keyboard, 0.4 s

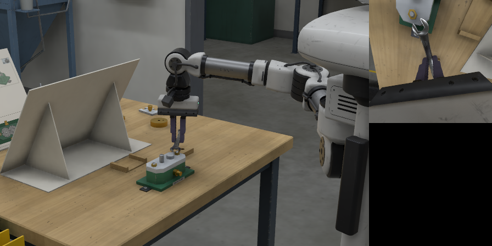R -17 616 1646, -1 100 0, -99 -1 11, 12. Base. Camera 683, 0 33 94, 100 0 0

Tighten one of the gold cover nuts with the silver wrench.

> d4 f1 s7 x12
